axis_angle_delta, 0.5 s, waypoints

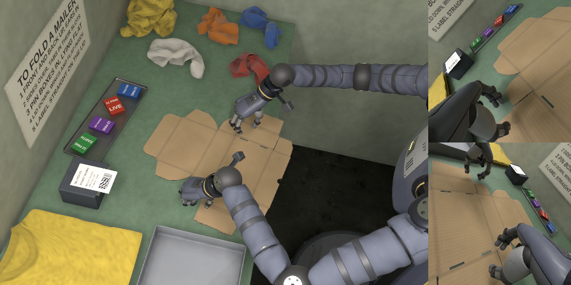R 574 -112 56, -6 -5 -100, 76 64 -8, 36, tips 15 21 124, 24 72 125, 6 72 125, -10 40 67, -21 39 60. L 613 192 29, -11 1 -99, -99 11 11, 36, tips 15 -21 124, 24 -72 126, 6 -72 125, -10 -40 67, -21 -39 59. Base. Camera 397 848 1246, 17 -58 -80, -92 -38 7

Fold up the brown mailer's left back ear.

right position: -2.2 6.5 -1.1; rotation: 0.05 -0.05 1.00 27.4; thumb: 0.0 0.0 0.0; index: 0.0 0.1 0.0; middle: 0.0 -0.1 0.0; ring: 0.0 0.0 0.0; little: 0.0 0.0 0.0
left gripper: 3.6; thumb: 0.0 0.0 0.0; index: 0.0 0.0 -0.1; middle: 0.0 0.0 0.0; ring: 0.0 0.0 0.0; little: 0.0 0.0 0.0
base: 0.0 0.0 0.0
